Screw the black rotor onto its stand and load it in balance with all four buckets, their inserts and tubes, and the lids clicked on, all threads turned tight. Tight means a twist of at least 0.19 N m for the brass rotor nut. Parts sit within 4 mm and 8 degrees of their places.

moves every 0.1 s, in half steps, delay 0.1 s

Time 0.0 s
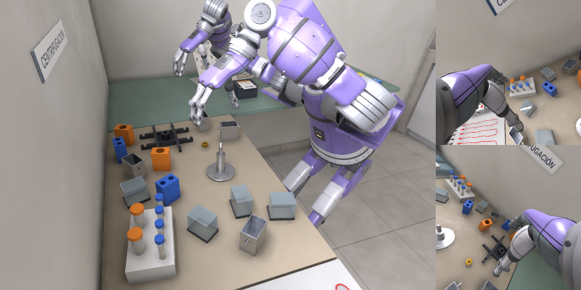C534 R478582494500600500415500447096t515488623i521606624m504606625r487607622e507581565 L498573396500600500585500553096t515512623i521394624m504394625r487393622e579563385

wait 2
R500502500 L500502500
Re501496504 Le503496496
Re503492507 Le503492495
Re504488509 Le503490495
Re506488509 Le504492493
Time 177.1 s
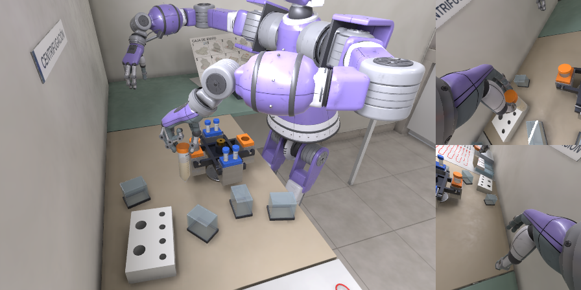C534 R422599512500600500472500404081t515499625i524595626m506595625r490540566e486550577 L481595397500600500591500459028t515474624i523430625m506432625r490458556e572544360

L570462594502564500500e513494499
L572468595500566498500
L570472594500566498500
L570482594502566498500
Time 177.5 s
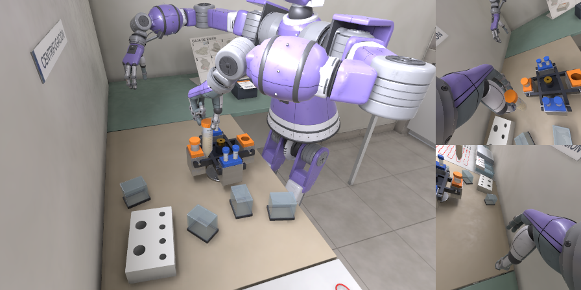C534 R422599512500600500472500404081t515499625i524595626m506595625r490540566e487549577 L496587416500600499563500422028t514474624i523430625m506432625r490458556e573543360

L572496597502566498500e474504507
L574512597502566498500e463506509
L574522597500566498500e452512513
L571530592500564498500e443520517
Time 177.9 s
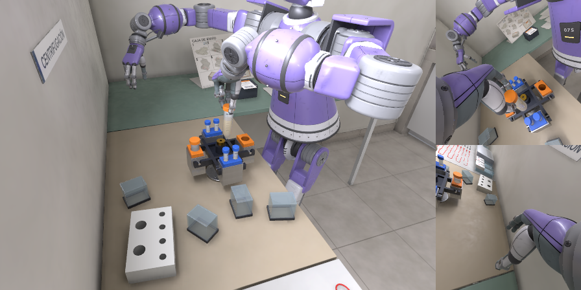C534 R422599512500600500472500404081t515499625i524595626m506595625r490540566e486550577 L511589436500600499520499402028t514474624i523430625m506432625r490458556e566545361

L566528587502560498500e438518524
L555534571502550498500
L539532549500534498500
L521524527500518500500
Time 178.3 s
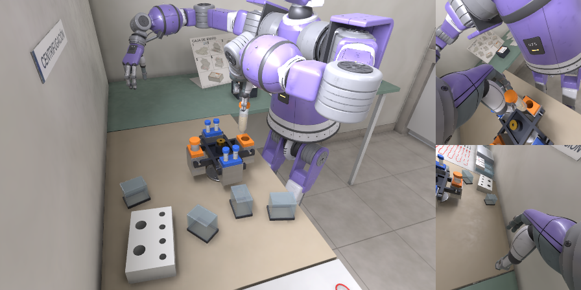C534 R422599512500600500472500404081t515499625i524595626m506595625r490540566e487549577 L523595451500600500484500401028t514474624i523430625m506432625r490458556e555549366

L506516509
L502508502
hold
hold
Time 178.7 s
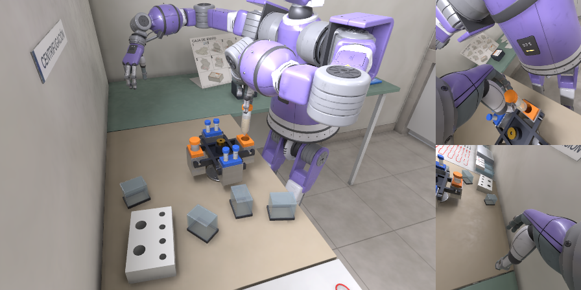C534 R422599512500600500472500404081t515499625i524595626m506595625r490540566e487549577 L524598453500600500482500402028t514474624i523430625m506432625r490458556e554550367

L498500500
L498500498500500498500
L498504498499500496500i500507498m500506498r500499500
L498508500497500493500
L498516502497500493500
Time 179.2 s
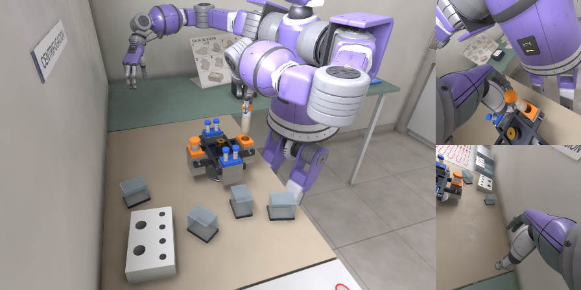C534 R422599512500600500472500404081t515499625i524595626m506595625r490540566e487549577 L523598452502600499482500402028t514474624i524431625m506432625r490457556e553550367

L500524502499500496500
L500534500
L500540498
L500550500e500522502
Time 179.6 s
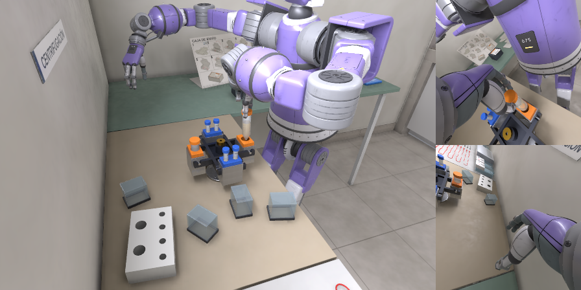C534 R422599512500600500472500404081t515499625i524595626m506595625r490540566e487549577 L523604452505600499482499402027t514474624i524431625m506432625r490457556e552554368

L500560500e500526502
L500560500e499530504
L500554500e501530504
L500536500
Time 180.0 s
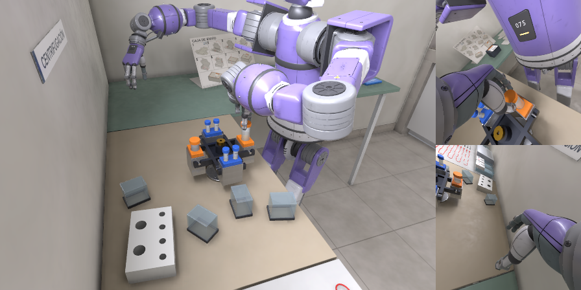C534 R422599512500600500472500404081t515499625i524595626m506595625r490540566e487550577 L523616452505600498482499402027t514474624i524431625m506432625r490457556e552560368

L500522500
L500510500
hold
hold
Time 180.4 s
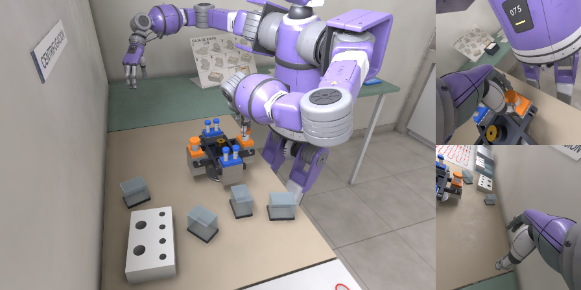C534 R422599512500600500472500404081t515499625i524595626m506595625r490540566e487549577 L523620452505600499482499402027t514474624i524431625m506432625r490457556e552562368

Lt501490498i499505499m500505499
L500498500t500496500i500502500m500502500
L500496500t500501500i500499500m500499500
L500494500t500501500i500499500m500499500
L500484498t500501500i500498500m500498500
L504472491t500499500i500501500m500501500
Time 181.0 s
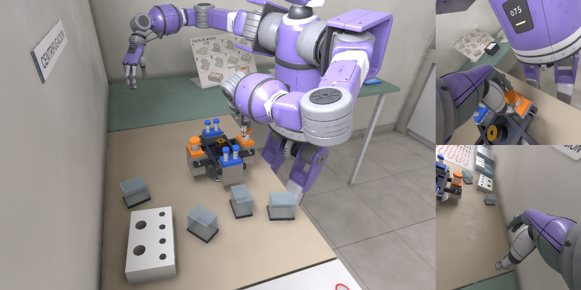C534 R422599512500600500472500404081t515499625i524595626m506595625r490540566e487549577 L523619452505600499482499402031t514476625i524429625m506431626r490457556e552561368

L512464472500498500500t500502500i500498500m500498500
L520468451500496500500t501508500i500492500m500492500r500501503
L530488427502492500500t501514500i500486500m500486500r500502506
L537512410502490502500t501513500m500487500r500503507e612494462
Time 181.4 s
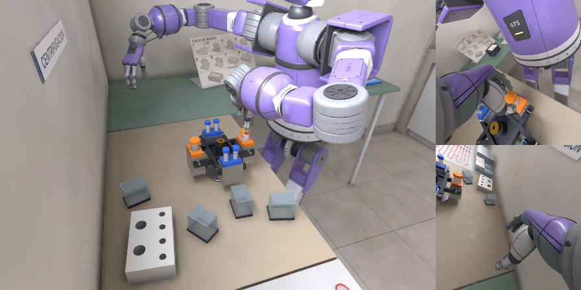C534 R421599512500600500472500404081t515499625i524595626m506595625r490540566e487549577 L526613445504600499484499401040t514480625i524424625m506426626r490458557e564558363

L540532404500490502500i499494500r500502506
L540540406500492502500r500501504
L538544406500492500500
L538542408500490502500r500500502
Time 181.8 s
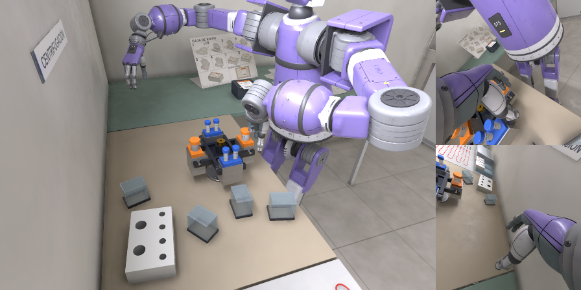C534 R422599512500600500472500404081t515499625i524595626m506595625r490540566e487549577 L535619425502600500491500400060t515491625i524416625m506415626r490460565e588559358

L538544406500490502500
L540544408500492502500
L537542412498492502500m501500500
L533542419498492502500
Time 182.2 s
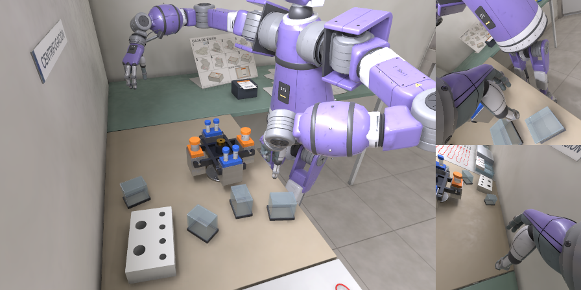C534 R422599512500600500472500404081t515499625i524595626m506595625r490540566e487549577 L543629406501600501498501400061t515491625i523416625m506415626r490460566e606559360

L522540443500494500500
L513538468e506500501
L505528487
L499518496
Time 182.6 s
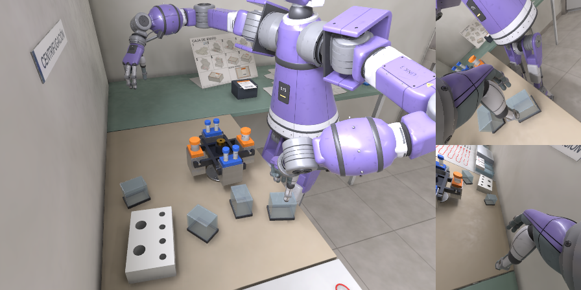C534 R422599512500600500472500404081t515499625i524595626m506595625r490540566e487549577 L548637395501600501501501400061t515491625i523416625m507415626r490460566e609559361

L500508500
hold
hold
hold
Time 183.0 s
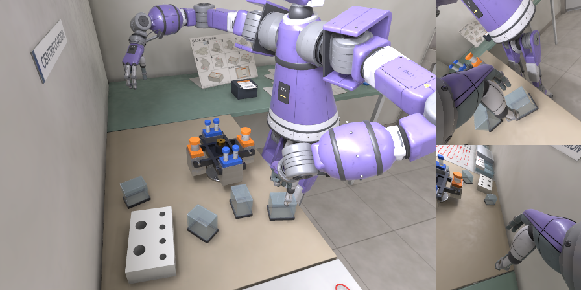C534 R422599512500600500472500404081t515499625i524595626m506595625r490540566e487549577 L547638395500600501501501400061t515491625i523416625m507415626r490460566e609559361

L500506500
L502514502498500502500
L502526502
L500532502t500499500i500503500m500503500
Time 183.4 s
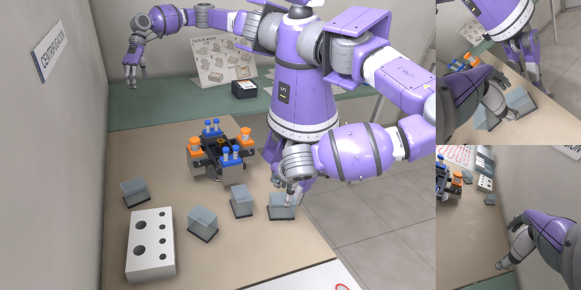C534 R422599512500600500472500404081t515499625i524595626m506595625r490540566e487549577 L548641395500600499501499400061t515491625i523416625m507415626r490460566e609560361

L500530500t500497500i500505500m500505500
L500522500m500505500
L500512500t500497500i500505500m500506500
Lt500497500i500505500m500506500
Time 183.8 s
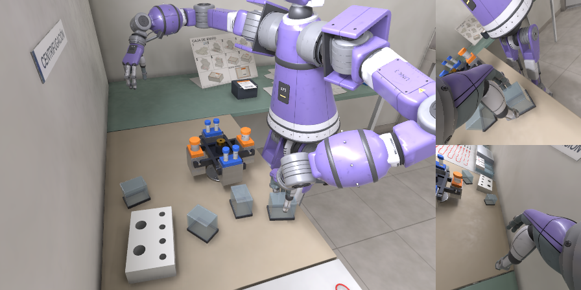C534 R422599512500600500472500404081t515499625i524595626m506595625r490540566e487549577 L548646395500600500501500400053t515489625i523421625m507421626r490460566e607562361

L500500500t500496500i500505500m500506500
Li500505500m500506500
L500498500t500501500i500505500m500501500
L497486504500498500500t500496499i500502500m500503499
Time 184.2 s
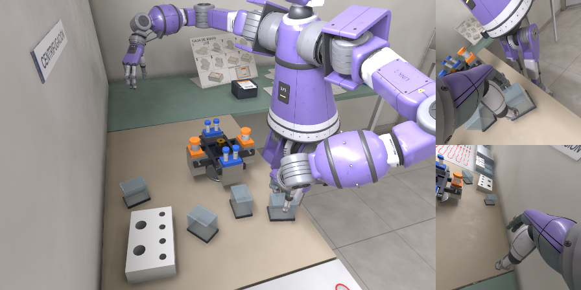C534 R422599512500600500472500404081t515499625i524595626m506595625r490540566e487549577 L548646395500600500501500400047t515488625i523426626m507426626r490460566e607562361

L494468509t501484498i500505499m499507498r500499498
L485442521500498500500t502474495i499509498m499511496r500500497
L474422535498496500500t502473495i499511498m499513496
L466412546498494500500t502472494i499514497m500515495r500500497
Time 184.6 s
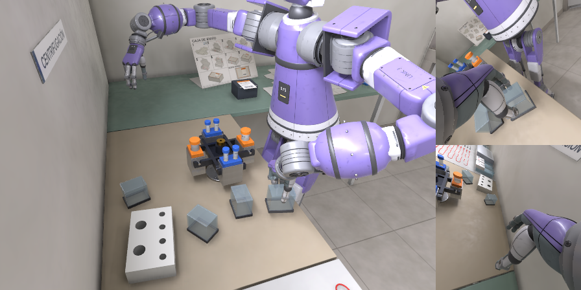C534 R422599512500600500472500404081t515499625i524595626m506595625r490540566e487549577 L544635399500600499503499400044t516485624i523426625m506427625r490460564e608560361

L462410553498494500500t501473494r500500497e471476492
L460410555498494498500
L460408553500494498500r500500497
L460408553500494500500
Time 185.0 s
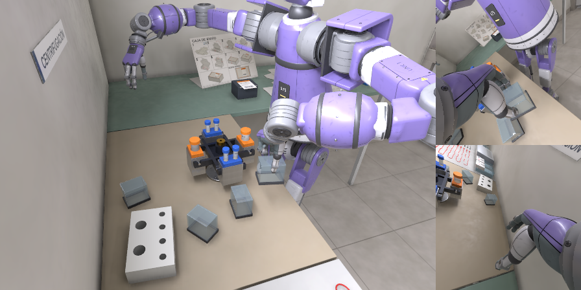C534 R422599512500600500472500404081t515499625i524595626m506595625r490540566e487549577 L536615411501600497508497400043t515485624i524427625m507427625r490460560e600555359

L460412555498494500500
L456424564498492498500r500499497
L450442571498492498500e410470502
L441464580498490500500e396472509
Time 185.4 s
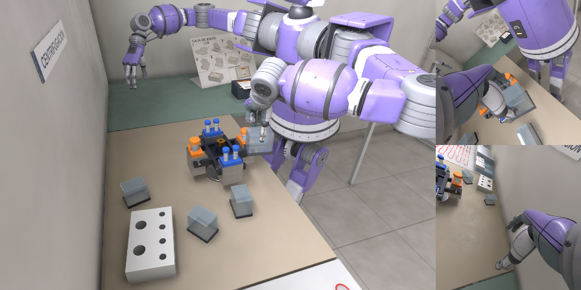C534 R422599512500600500472500404081t515499625i524595626m506595625r490540566e487549577 L527599424502600495513495401043t515485624i524427625m507427625r490459557e585549358

L435484587498490500500t502472494r500499499e386478519
L434494592498488500500e381484530
L434498592498488500500e383484541
L434498592498490500500e387484550
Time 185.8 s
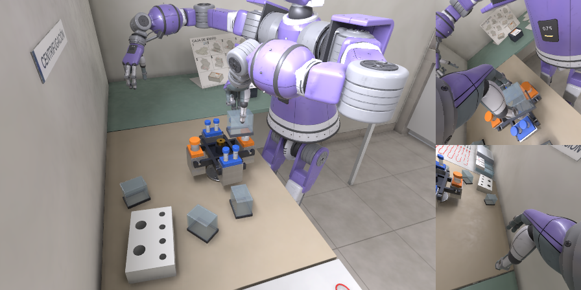C534 R421599512500600500472500404081t515499625i524595626m506595625r490540566e487549577 L513597442503600493521493402043t515485624i524427625m507427625r490458556e560545364

L432500592498490498500e391484561
L431498594498488500500e398484569
L435502589498488500500e412488571
L449510569498492500500e434496560
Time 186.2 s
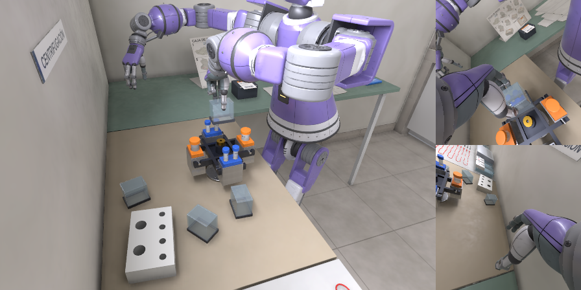C534 R421599512500600500472500404081t515499625i524595626m506595625r490540566e486550577 L499597461506599492528490404043t515485624i524427625m507427625r490458556e538542378

L461514551500494502500e453500547
L478518526
L492514509
L498506500
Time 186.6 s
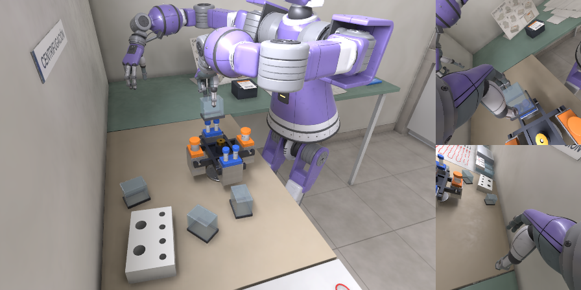C534 R421599512500600500472500404081t515499625i524595626m506595625r490540566e487550577 L494600469506599491530490405043t515485624i524427625m507427625r490458556e531542384

L500502498500500500500
hold
hold
L498520500500498498500t503472494i498514497r500499500
L496540501501496494500
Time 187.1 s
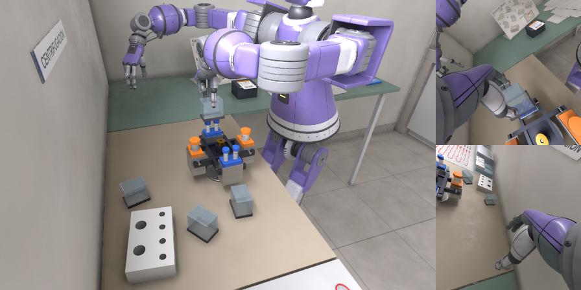C534 R422599512500600500472500404081t515499625i524595626m506595625r490540566e487550577 L494600468506599491530490405043t515485624i524427625m507427625r490458556e531543384

L498552502
L498552502
L500546500
L500534500
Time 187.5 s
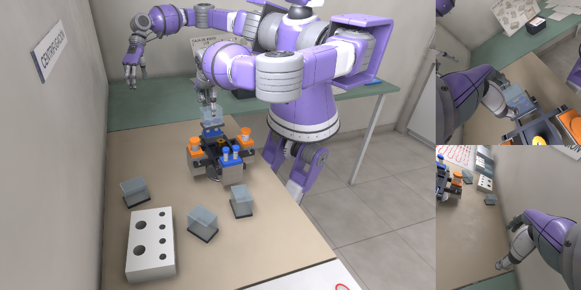C534 R421599512500600500472500404081t515499625i524595626m506595625r490540566e487550577 L493611469509599492532490406043t516485624i524427625m507427625r490457556e530550385

L500524500
L500514500e502502500
L505506497502500502500e508498493
L510502492505500505500e516502483
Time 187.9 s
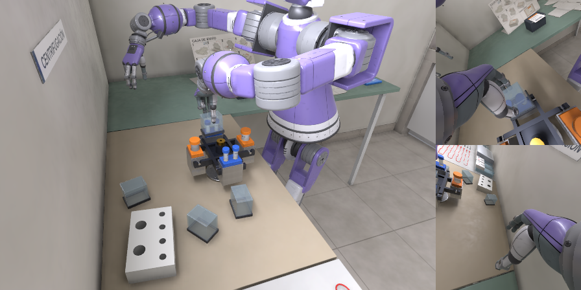C534 R422599512500600500472500404081t515499625i524595626m506595625r490540566e487549577 L493615469509599492532490406043t516485624i524427625m507427625r490457556e531551385

L513504486514500513500e532514464
L515502485521500519500
L513504488517500516500
L505504497509500508500
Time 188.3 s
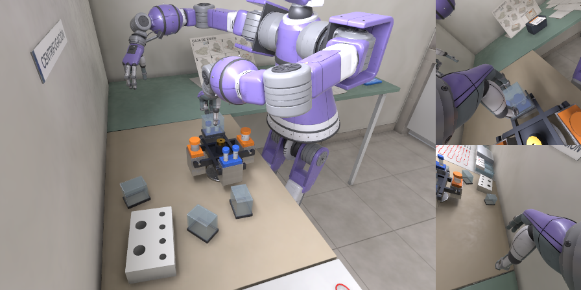C534 R422599512500600500472500404081t515499625i524595626m506595625r490540566e487549577 L496616466499600503532503405043t516485624i524427625m507427625r490457556e538555377

L497504504
L491504506498500498500
L490504508493500492500
L492508509490500490500
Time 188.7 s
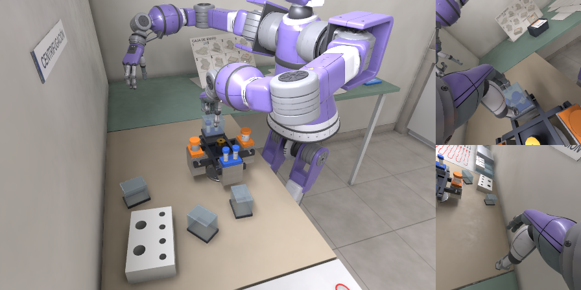C534 R422599512500600500472500404081t515499625i524595626m506595625r490540566e487549577 L495617467498600504532504405043t516485625i524427625m507427625r490457556e536555379

L495514503493500492500
L500518498
L503518496498500498500t501472494m499513497
hold
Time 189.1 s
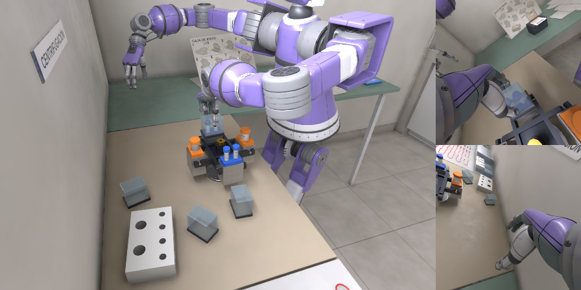C534 R422599512500600500472500404081t515499625i524595626m506595625r490540566e487549577 L494618468502600500532500405043t516486625i524427625m507428625r490457556e534555381

hold
hold
hold
L503512496
